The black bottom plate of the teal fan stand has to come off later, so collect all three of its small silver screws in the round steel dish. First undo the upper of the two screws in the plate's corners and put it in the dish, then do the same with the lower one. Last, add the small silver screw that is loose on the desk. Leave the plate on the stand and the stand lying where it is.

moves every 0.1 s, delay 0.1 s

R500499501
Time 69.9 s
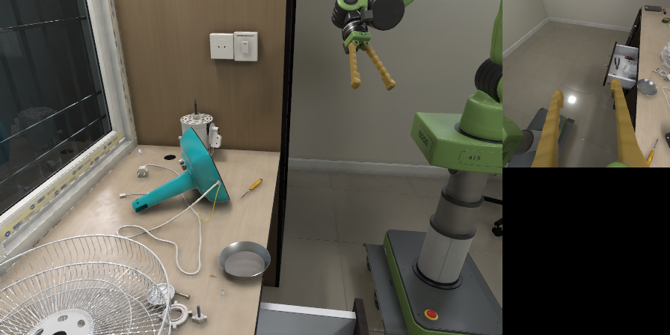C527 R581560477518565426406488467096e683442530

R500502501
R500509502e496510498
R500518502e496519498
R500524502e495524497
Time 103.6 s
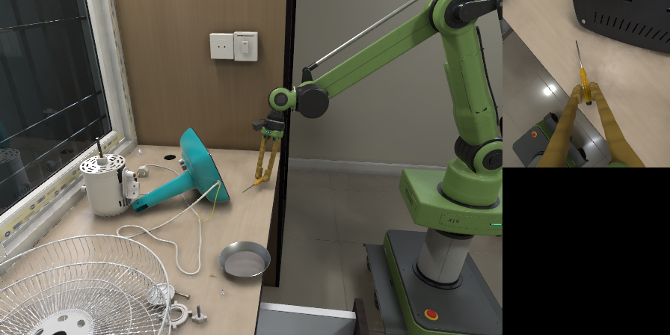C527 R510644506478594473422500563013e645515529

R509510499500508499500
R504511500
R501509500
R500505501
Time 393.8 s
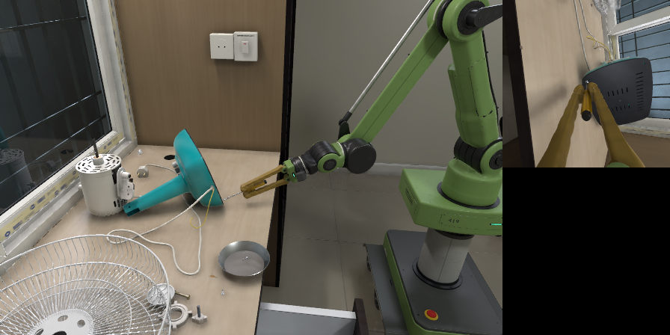C527 R494640478408536483466407486008e641518515

R498501502532488506500
R498501501515494503500
hold
hold
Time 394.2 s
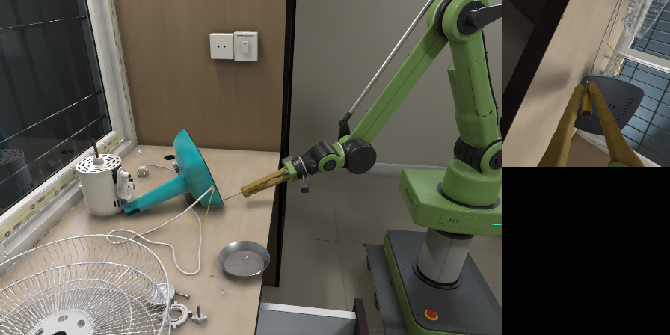C527 R494640478408536483480421442008e641518515

hold
R498501502518493503500
R498501502536485506500
R498501503544482508500
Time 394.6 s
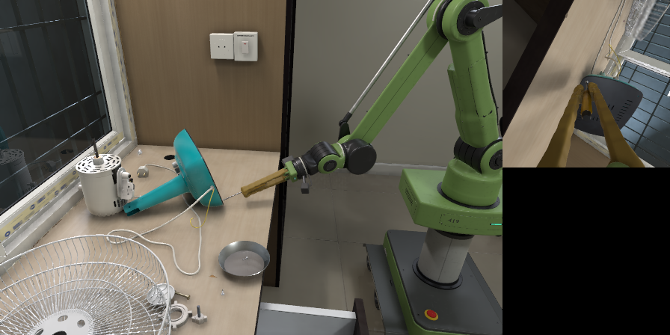C527 R495640478408536484483427434008e641519515

R498501503544482508500
R498501503545483509500
R497500503545483509500
R498500502545482508500
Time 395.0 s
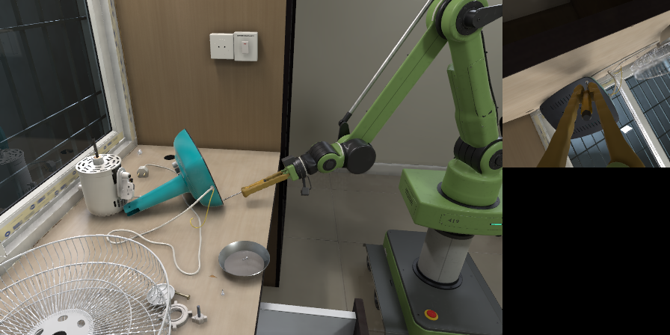C527 R494640479408536483510481402008e641519515

R499499502544482508500
R499499502544483508500
R499499502544483508500
R498498502544482508500
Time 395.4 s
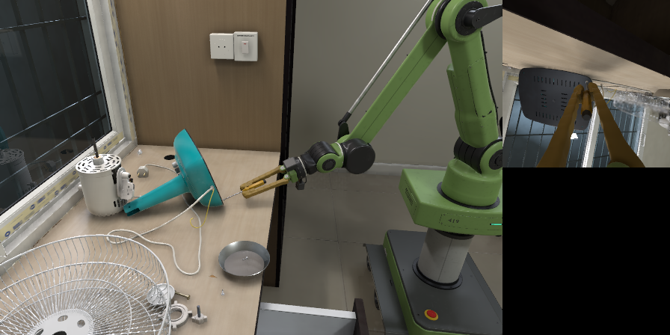C527 R494640480408536483533545417008e641519515

R498498502544482508500
R499498502544482509500
R499499502544482509500
R499499502544483509500
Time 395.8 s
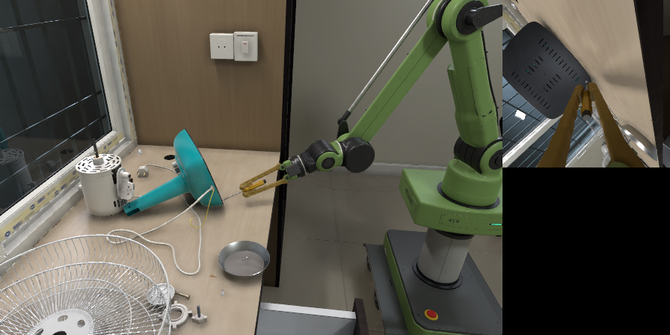C527 R494640480408536483540587472008e641518516

R499498501544483509500
R499498500545482508500
R499498500545482508500
R499498500545482509500
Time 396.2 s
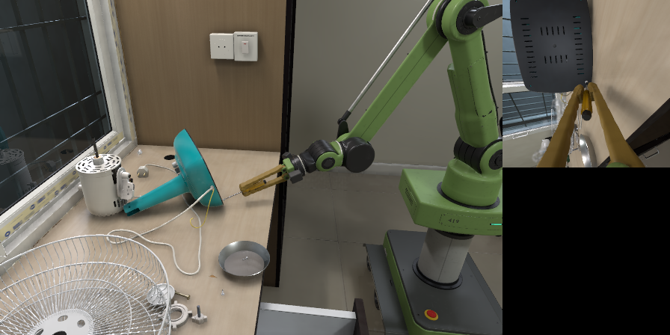C527 R493639480408536483527587540008e642518516

R499499500546481509500
R499499500546481509500
R500499500546481509500
R500499500539484508500
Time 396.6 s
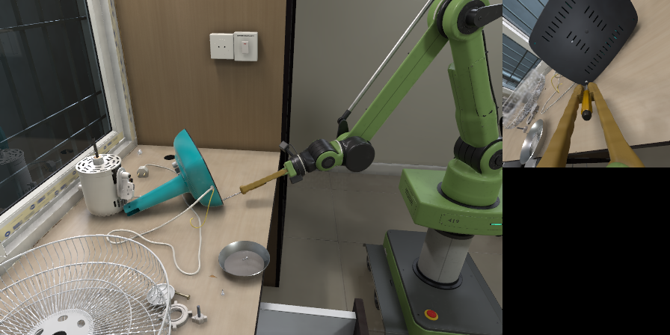C527 R493639479408536483501544590008e642518516

R500500500522491504500
hold
hold
hold
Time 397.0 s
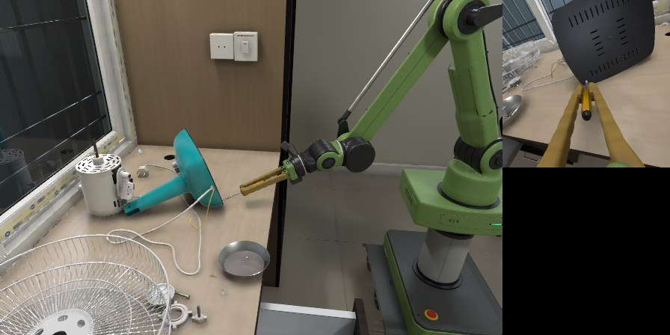C527 R493639479408536483486508599008e642518515

hold
R502498502
R504497502497501500500
R503498503481507497500
R500499503464514493500
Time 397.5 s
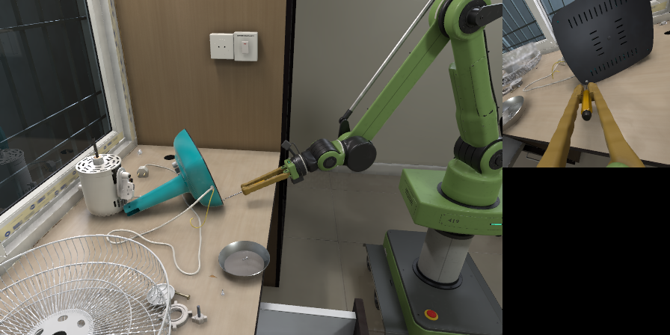C527 R495638479408536483487513598008e643518516

R498500504456517491500
R499500504454518491500
R500501504454518491500
R501501503454518491500
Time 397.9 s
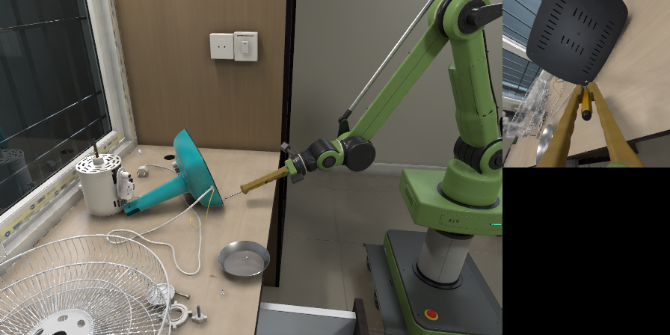C527 R494638480408536483514570570008e643518516

R500502502456517491500
R500502502456517491500
R501501502456518491500
R501501502455518491500
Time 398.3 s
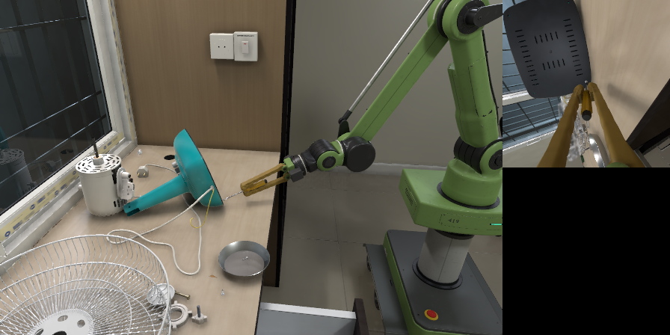C527 R494639480408536483535593508008e642518516

R501501501456517492500
R501502501456517492500
R501501500456517491500
R501501500455517491500
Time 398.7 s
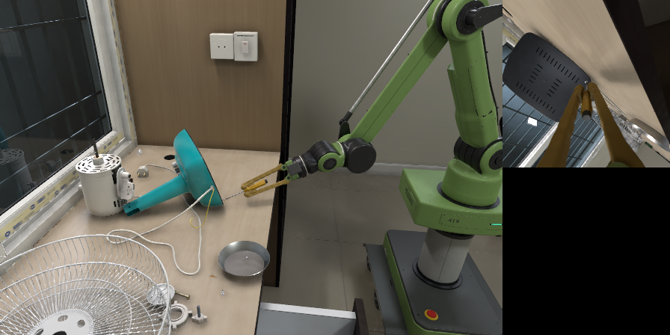C527 R495640480408536483539572442008e642518516

R501500500455517491500
R500500500455518491500
R500500499456518491500
R500500499456517492500
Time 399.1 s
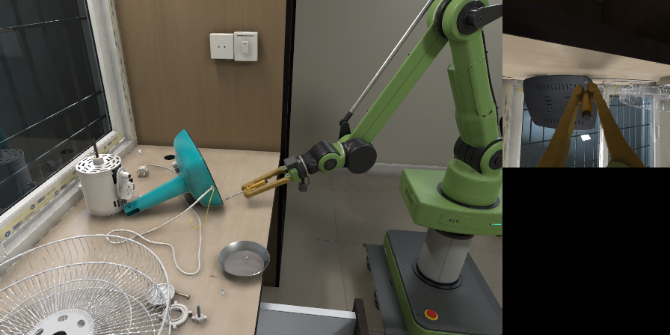C527 R495640479408536483523514404008e642518516

R500499500456517492500
R500499500455517491500
R500498499455517491500
R500498500456518492500
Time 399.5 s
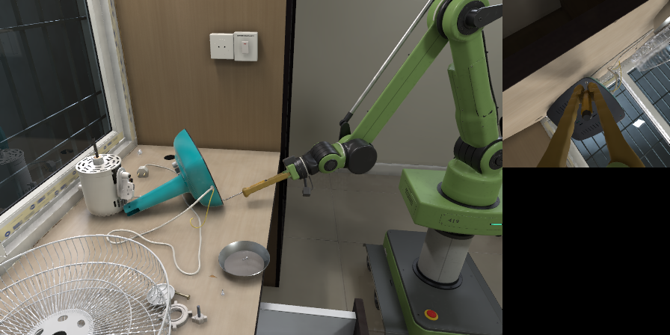C527 R495640478408536483497451413008e642518515

R500498500456518492500
R500498501455517491500
R499497501455517491500
R499497501455518491500
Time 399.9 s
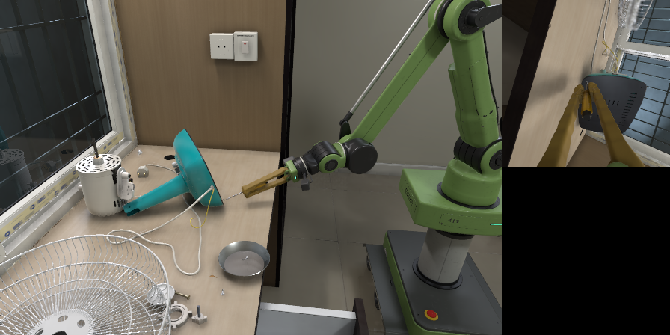C527 R495640478408536483472411464008e642518515

R499498501456518492500
R499498502456517492500
R499498502455517492500
R500497503454518491500
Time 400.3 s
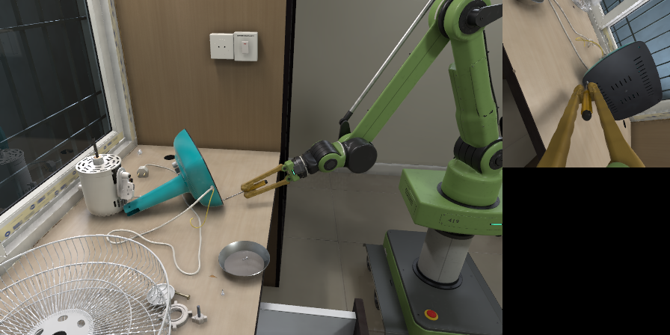C527 R495639478408536483460414532008e642518515

R499497503455518491500
R499498503458516492500
R499499503474510495500
hold
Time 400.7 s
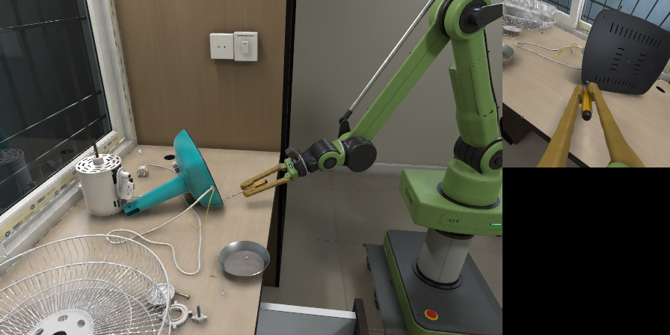C527 R494638478408536483467455583008e643518515

hold
R500500501
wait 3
R499500501
R497501501
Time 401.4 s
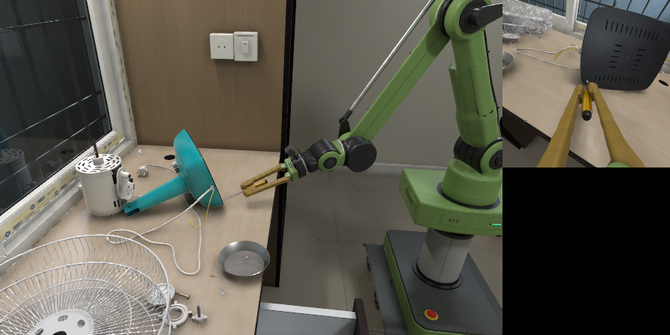C527 R494638478408536483468458585008e643518515

R497501501
R498501502
hold
R497501501
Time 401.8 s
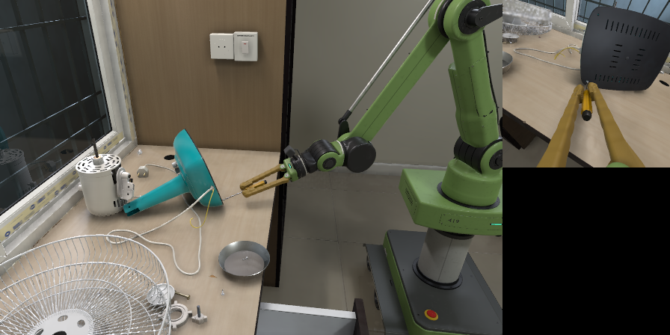C527 R494639478408536483468458585008e642518515

hold
hold
hold
R498501501518493503500
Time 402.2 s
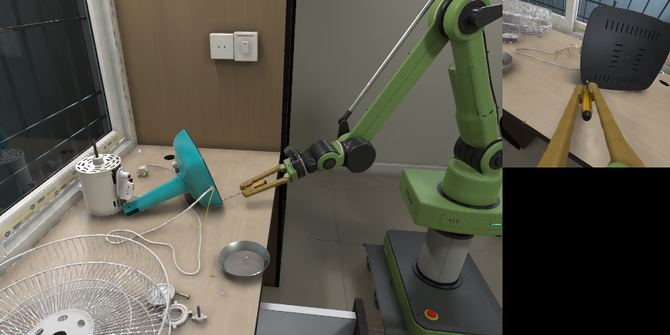C527 R494639478408536483468458585008e642518515

R498502501536485507500
R498502501545482509500
R498502501546482509500
R499502500546482508500
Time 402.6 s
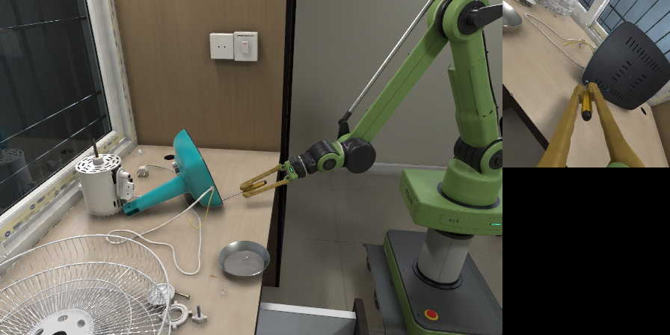C527 R494639478408536483461420546008e642518515

R499502501546481508500
R498502501542483508500
R498502501526490505500
R498501501510496502500
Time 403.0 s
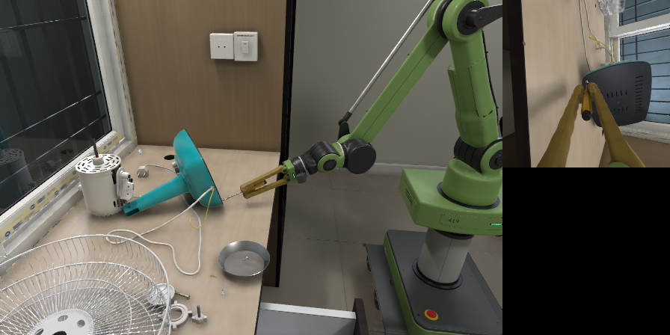C527 R494640478408536483467407483008e641518515

hold
hold
hold
R498501502518493503500
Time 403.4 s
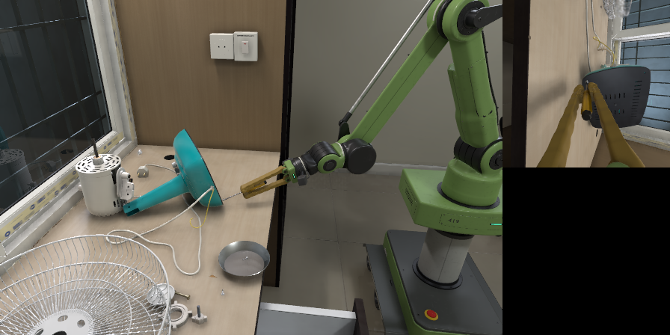C527 R494640478408536483468408479008e641518515

R498501502536486507500
R498502502543483508500
R498501502544482508500
R498501503545482508500
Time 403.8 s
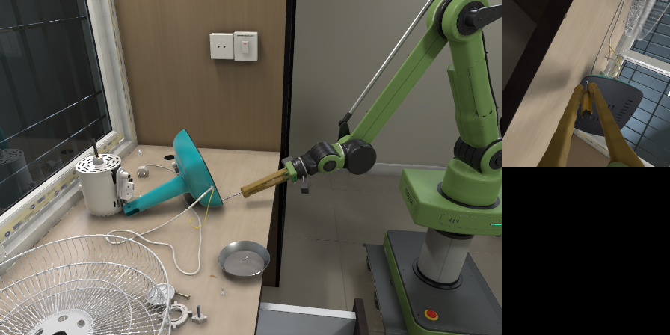C527 R494640478408536483484427433008e641519515

R498501503545482508500
R498501503544483509500
R497501503544483509500
R497500503545482508500
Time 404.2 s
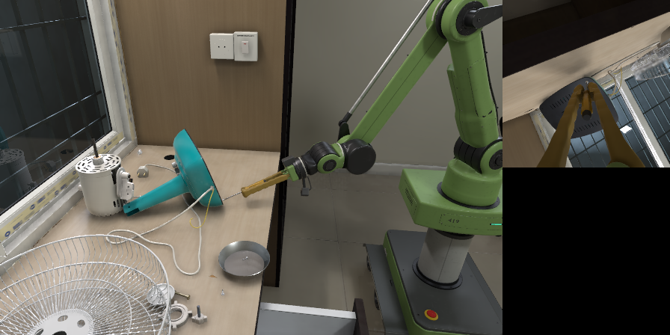C527 R494641479408536483511482402008e641519515

R498499503544482508500
R499499503543483508500
R499499502540484508500
R499499502526490505500
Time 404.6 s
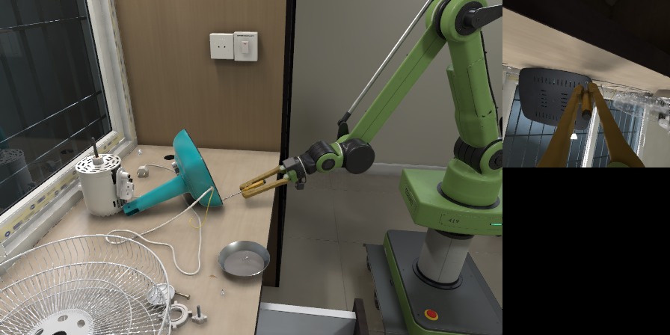C527 R494640480408536483533545417008e641519516

R499500501510496502500
R499500501
hold
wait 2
R498500501
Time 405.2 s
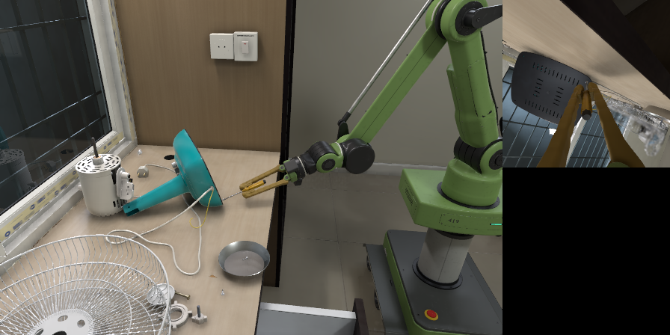C527 R494640480408536483536559427008e641519515

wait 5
R498500501518493503500
R497499502536485507500
R497499502544482509500
R497499502545482509500
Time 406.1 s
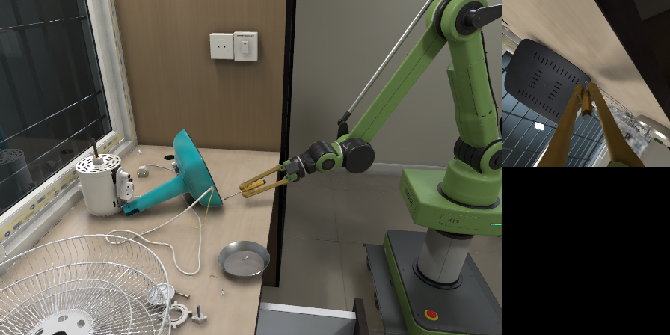C527 R494640480408536483540576449008e641519516

R497499501546483509500
R497499501545482509500
R497499500545482508500
R497499500545482508500
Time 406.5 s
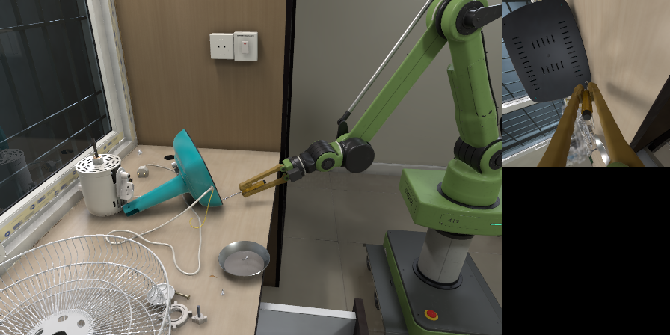C527 R493639480408536483533593516008e641518516

R498499500546482509500
R498499500545482509500
R498500499545482509500
R498500499545482509500
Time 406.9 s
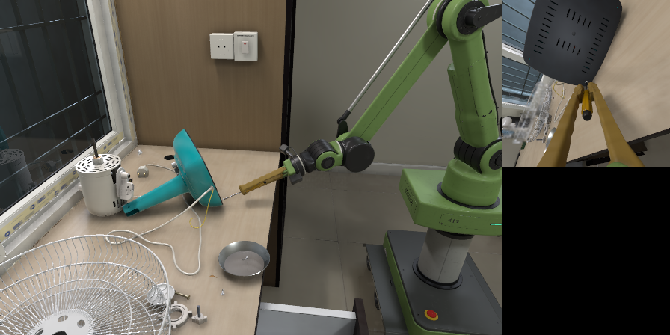C527 R493639480408536483511563576008e642518516

R498500499544482508500
R498500499530488505500
R498500500513494503500
R498500501503498501500
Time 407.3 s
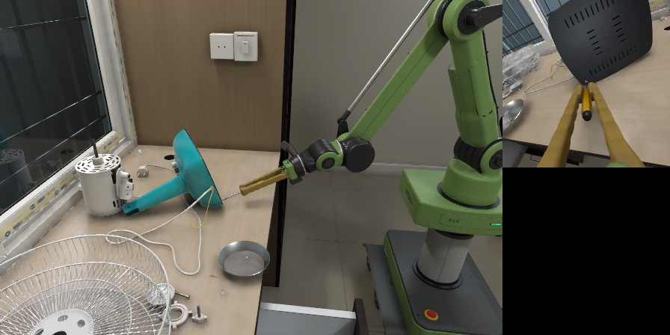C527 R493639479408536484487511599008e642518515

hold
hold
R500499502
R503499502497501500500
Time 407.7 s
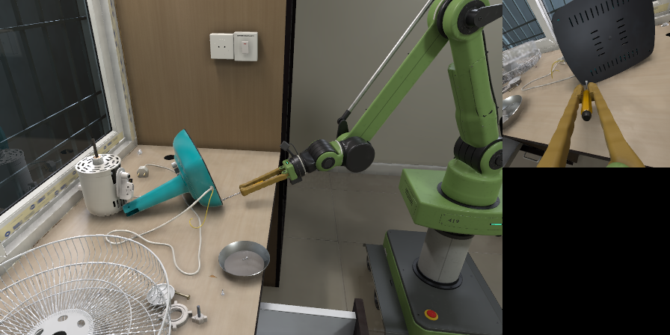C527 R493639479408536483485508599008e642518515

R503498503481507497500
R502498503465514493500
R500499503457517491500
R500500503455518491500
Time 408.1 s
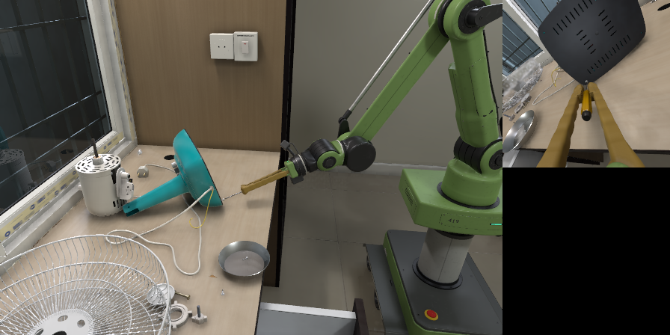C527 R494638479408536483500541591008e643518516

R500501503454518491500
R501501503454518491500
R501502503455517492500
R501502502456517492500
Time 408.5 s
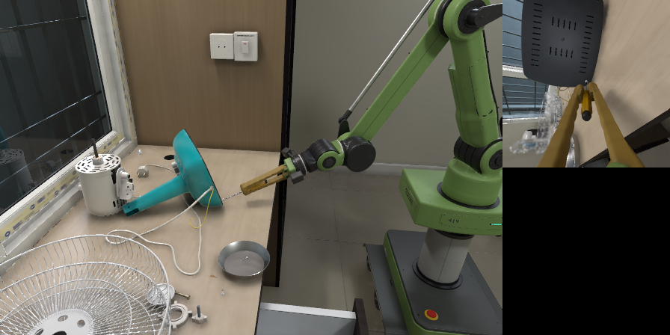C527 R494639480408536483526586543008e642518516

R500501501456517491500
R501501501455517491500
R501501502455518491500
R501501501455518491500
